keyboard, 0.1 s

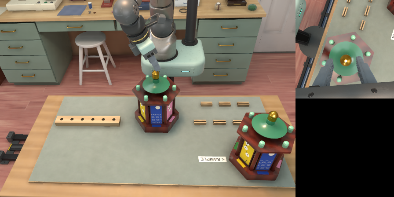R 0 526 759, 35 93 12, 35 -1 -94, 44. Camera 820, -3 67 74, 100 4 0

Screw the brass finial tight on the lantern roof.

> d1 k2 q2 j3
